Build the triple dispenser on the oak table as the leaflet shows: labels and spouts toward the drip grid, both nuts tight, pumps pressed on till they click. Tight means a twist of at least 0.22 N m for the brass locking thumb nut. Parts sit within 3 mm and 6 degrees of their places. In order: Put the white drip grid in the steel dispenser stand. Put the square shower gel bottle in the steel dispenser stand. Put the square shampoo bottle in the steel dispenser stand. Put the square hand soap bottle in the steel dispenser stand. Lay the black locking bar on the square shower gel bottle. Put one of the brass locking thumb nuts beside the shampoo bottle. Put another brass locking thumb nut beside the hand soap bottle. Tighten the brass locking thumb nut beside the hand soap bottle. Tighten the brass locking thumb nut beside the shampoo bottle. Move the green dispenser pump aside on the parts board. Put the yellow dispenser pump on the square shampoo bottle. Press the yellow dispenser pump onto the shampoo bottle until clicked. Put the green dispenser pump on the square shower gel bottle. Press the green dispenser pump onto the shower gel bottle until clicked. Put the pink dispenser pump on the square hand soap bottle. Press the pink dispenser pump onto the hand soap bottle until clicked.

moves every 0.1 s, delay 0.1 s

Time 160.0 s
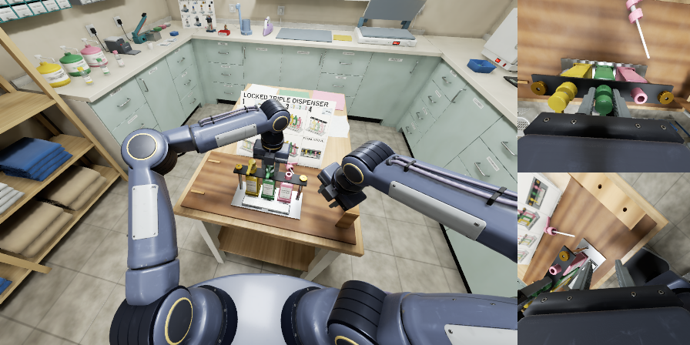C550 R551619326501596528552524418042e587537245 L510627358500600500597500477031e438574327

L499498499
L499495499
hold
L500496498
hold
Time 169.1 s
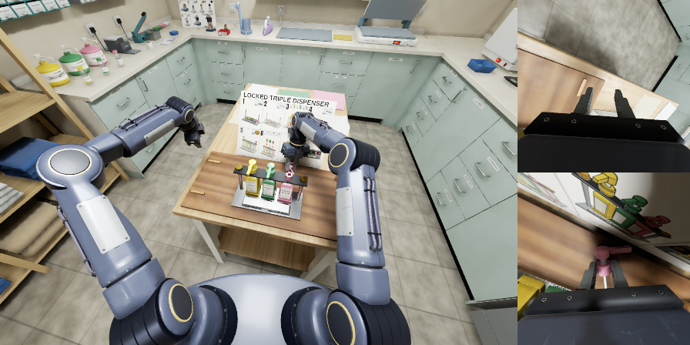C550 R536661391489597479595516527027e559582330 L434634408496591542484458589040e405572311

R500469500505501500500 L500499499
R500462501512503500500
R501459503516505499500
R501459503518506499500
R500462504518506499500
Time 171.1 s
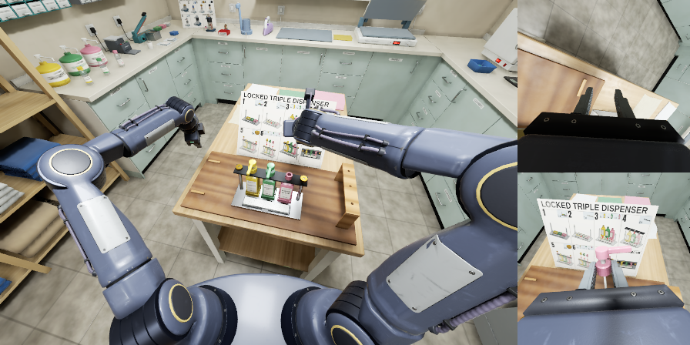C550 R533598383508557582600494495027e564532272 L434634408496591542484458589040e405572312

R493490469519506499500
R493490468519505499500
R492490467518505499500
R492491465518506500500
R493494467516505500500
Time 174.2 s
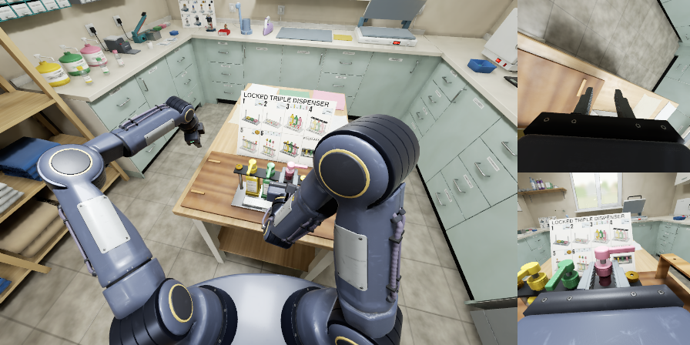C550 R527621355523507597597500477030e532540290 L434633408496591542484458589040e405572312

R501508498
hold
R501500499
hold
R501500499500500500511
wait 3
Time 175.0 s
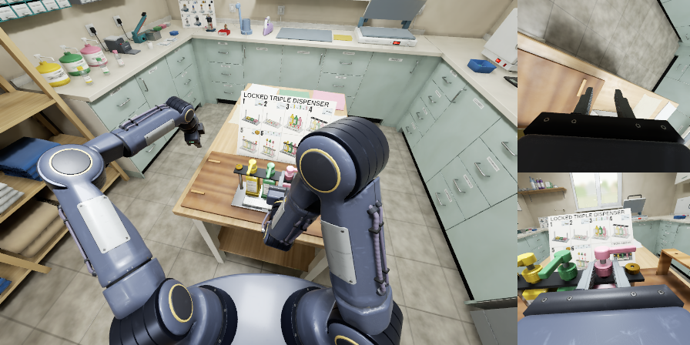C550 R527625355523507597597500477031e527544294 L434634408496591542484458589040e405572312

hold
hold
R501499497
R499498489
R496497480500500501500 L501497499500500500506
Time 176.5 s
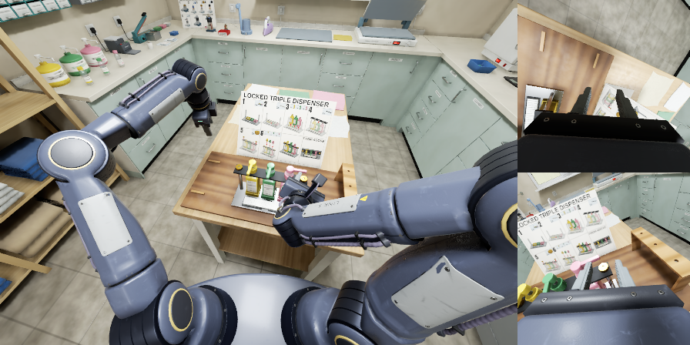C550 R542616343535544583585523452042e565531267 L458608394499596529497471596046e417562312

R526498496489508513500 L546501471494505501500e516498506
R526499496489508513500 L547501471494505500500e518500508
R526499496490509513500 L546500472494506500500e520500508
R526498496490509513500 L547500472494506500500e523499509
R525498495490508512500 L546501472494505501500e524500510
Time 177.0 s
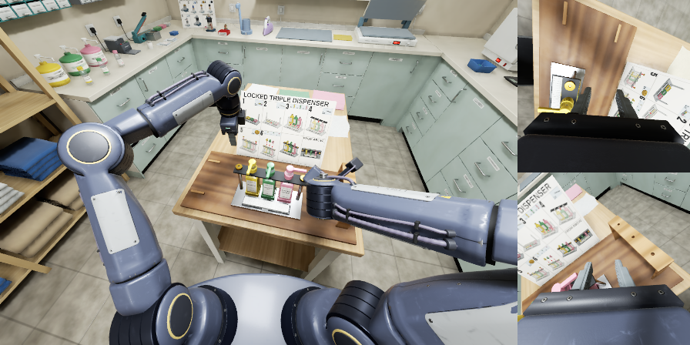C550 R554615341534565568570530435042e577533255 L480608381500598519506481598046e424560314

R524498495490508512500 L545501472494505501500e525502510
R524498496490509512500 L544500473494505500500
R525497496490509512500 L544500473494505500500
R526497495490508513500 L544500472495505500500
R527497495490508513500 L546500472495505500500
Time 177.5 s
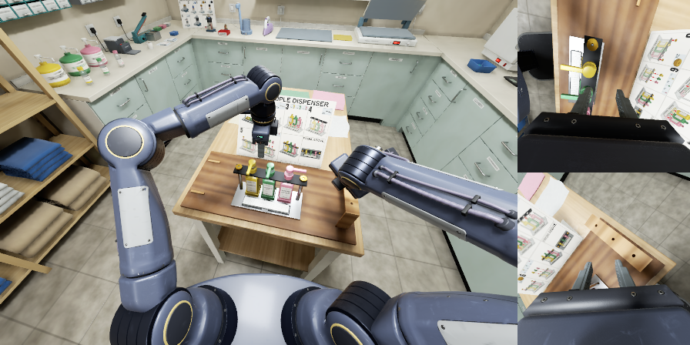C550 R568614339526584548552530420042e583536246 L505609366500600508515492598046e438561319

R527500495490508512500 L545500472495504500500
R525503495490508512500 L542501474496504500500e534507506
R517509496492507510500 L529507481497503500500
R508513497494505507500 L517513488498502500500
R502510498497503503500 L506510495
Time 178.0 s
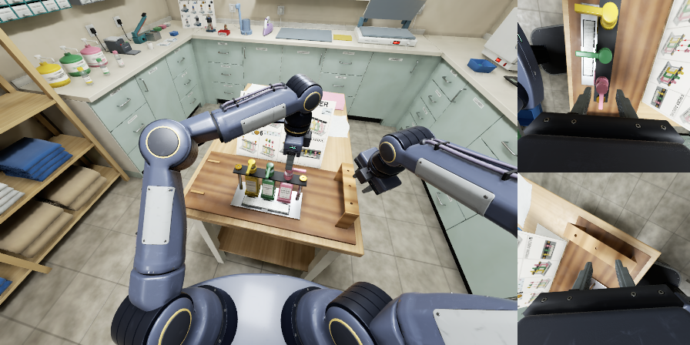C550 R580618338511595529533525409042e581535247 L526612354499600500522500597046e455564322

hold
hold
hold
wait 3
R498499499 L498499499
R497498499 L497499499
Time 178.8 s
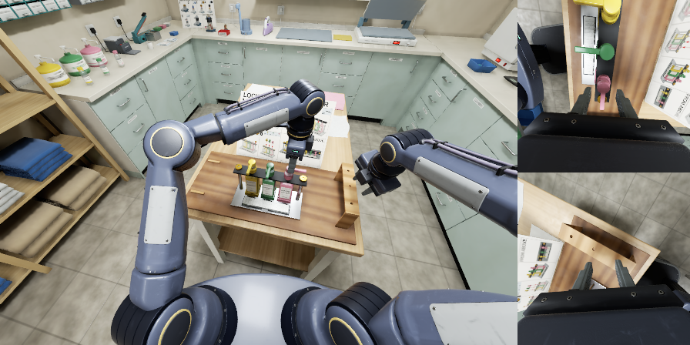C550 R580619337511595529531524408042e581535248 L527613354500600500523500597046e456564322

hold
hold
hold
L498511499500499500500
L497521499500497500500
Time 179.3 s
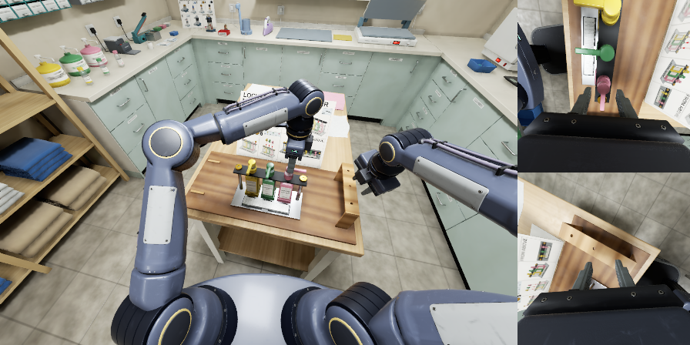C550 R580619337511595529532524408042e581535248 L526613354500600500522500597046e455564322

L497524499
L498521499
L499518499
L499516499
L499509499
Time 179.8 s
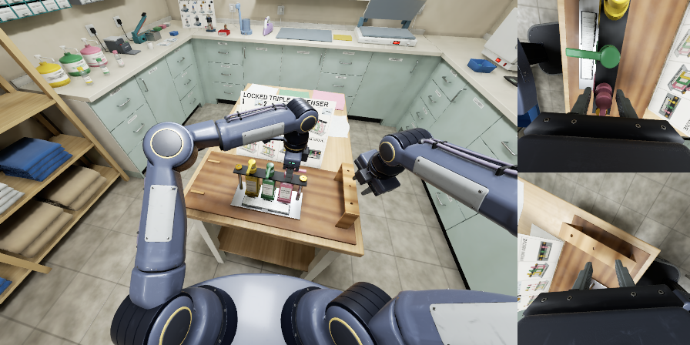C550 R580619337511595529531524408042e581535247 L526626354500600500520500598046e453567324

hold
hold
L499499499500500500460
L499499499500500500460
L499500499500500500460
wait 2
L499499499500500500468
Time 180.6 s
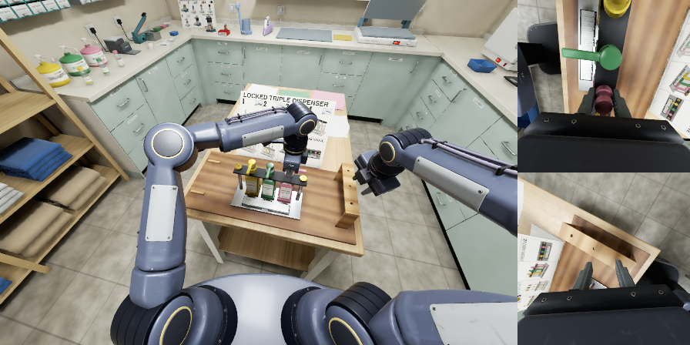C550 R580619337511595529531524408042e581535247 L526627354500600500520500598031e453568324

hold
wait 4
L499499499500522499500e498507505
L499499499500544499500
L499500499500553500500
L499499499500553500500e499511506
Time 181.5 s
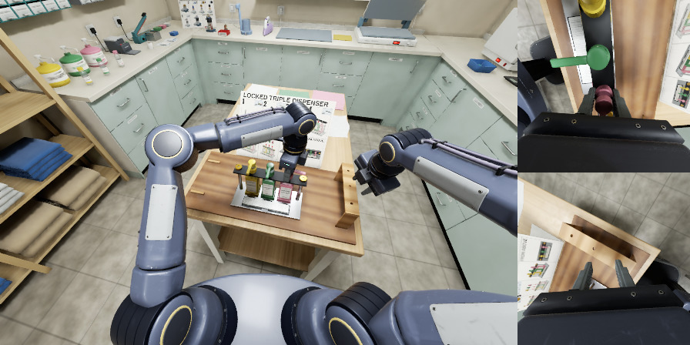C550 R580619337511595529532524408042e581535247 L526627354500600500550500587031e452570326

L499499499500553500500
L499499499500552500500
L499499499500553500500e500511506
L499500499500551500500
L499502499500531500500
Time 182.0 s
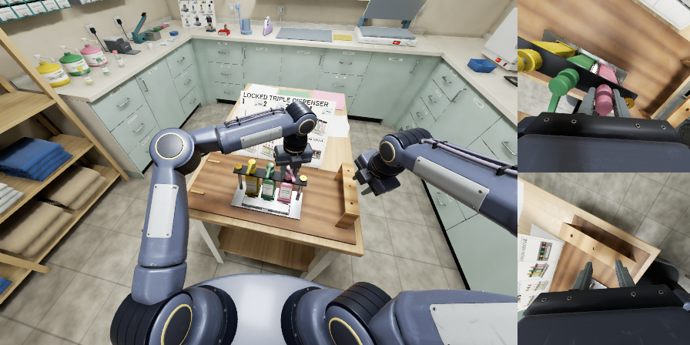C550 R580618337511595529532524408042e581535247 L526627354500600500600500505031e452575329

L500504499
L499506499
L499508499
L499507499500500500500
hold
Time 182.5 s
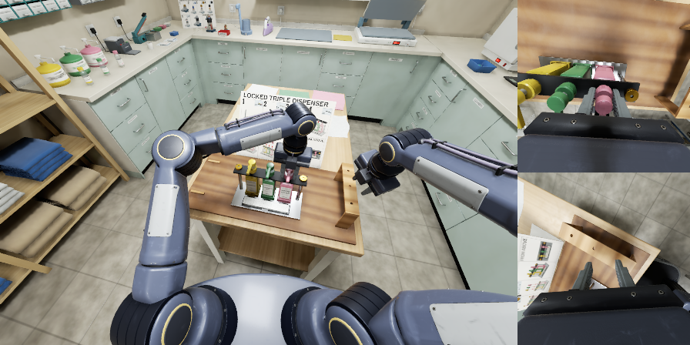C550 R580619338511595529532524408042e581535248 L526627354500600500597500477031e452577330

hold
L499504499
L499501499
R499499499 L499498499
L499495499
hold
L499496498
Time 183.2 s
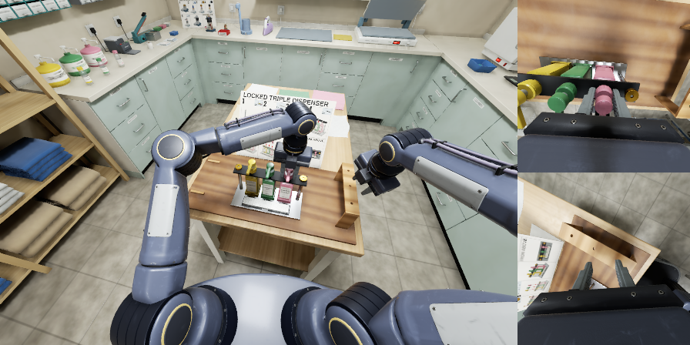C550 R580619337511595529531524408042e581535247 L526627354500600500597500477031e452576329

hold
hold
L499500499
L499502499500500500510
L499502499500500500509
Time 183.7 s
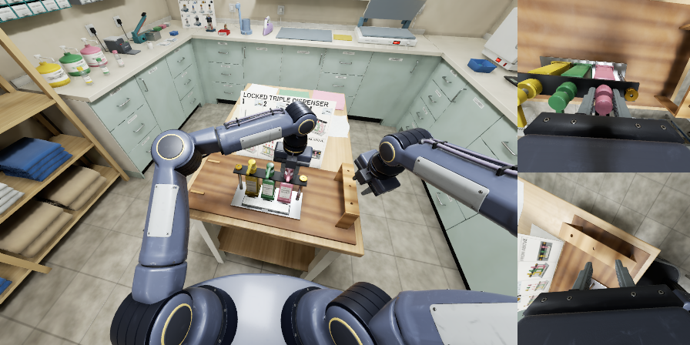C550 R580618337511595529532524408042e581535247 L526627354500600500597500477031e452576329

hold
L499500499
L499498499
L499487499
L499472499500499499500e503492496
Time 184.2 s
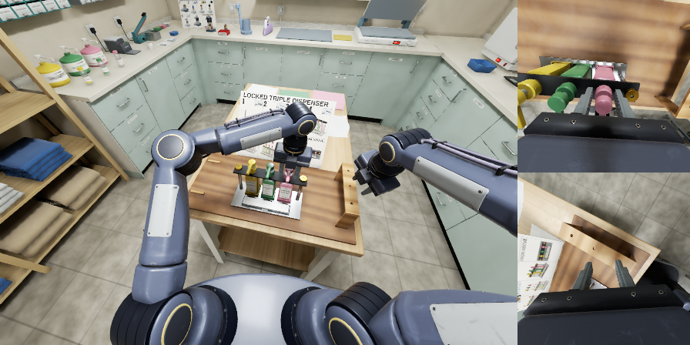C550 R580619337511595529531524408042e581535247 L526625354500600500597500477040e452575329

L500460498501494498500e502487493
L499455497503489496500e498481489
L494458491504485494500e486478487
L487466483504484493520e475479486
L482471478504483493500e468479484
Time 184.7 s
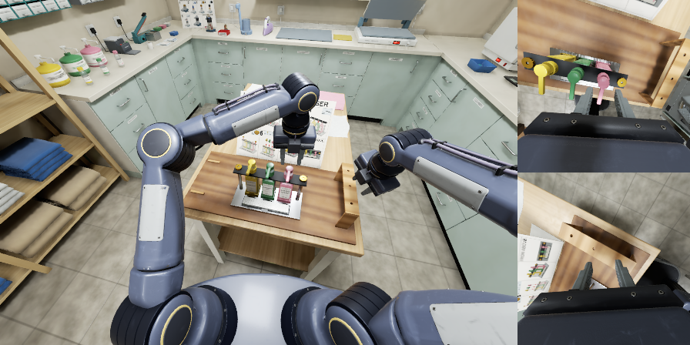C550 R580619337511595529531524408042e581535247 L524606351507600505600494495040e450568325

L481476476504484493500e468481482
L481477475504484493500e468480479
L480476474504484494500e469479475
L482479478503487495500e476483477
L486484482502491496500e482488482
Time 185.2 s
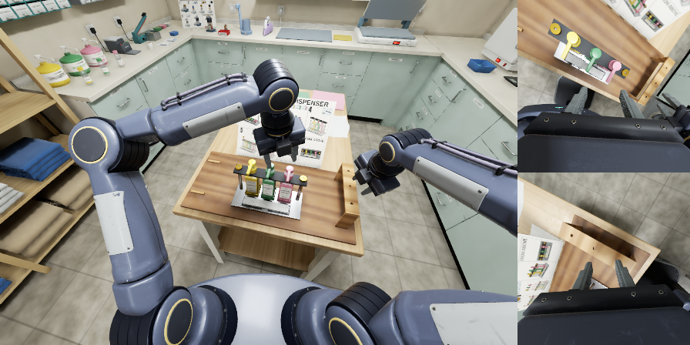C550 R580619338511595529532524408042e581535248 L515593339516597516595481523060e433556313

L492491489501495498500
hold
L500499499
hold
hold
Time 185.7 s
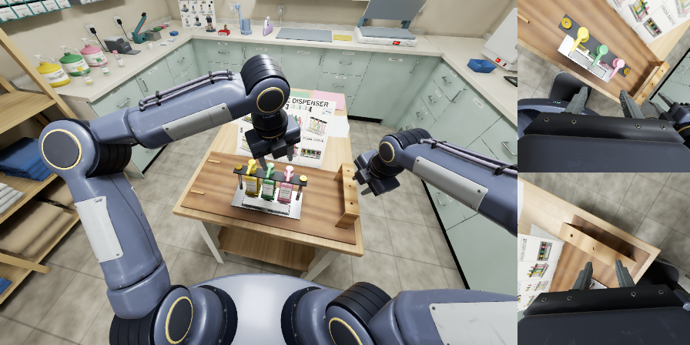C550 R580619338511595529531524408042e581535248 L512590335517597519593478529060e428553308

hold
hold
hold
hold
hold
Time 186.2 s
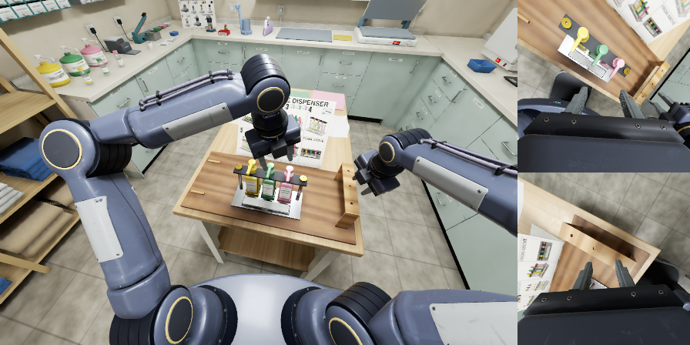C550 R580619338511595529532524408042e581535248 L512590335517597519593478529060e428553308

hold
hold
hold
hold
hold
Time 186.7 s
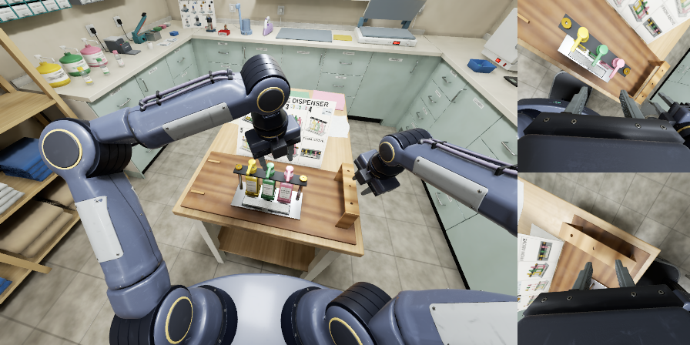C550 R580619338511595529532524408042e581535248 L512590335517597519593478529060e428553308

done
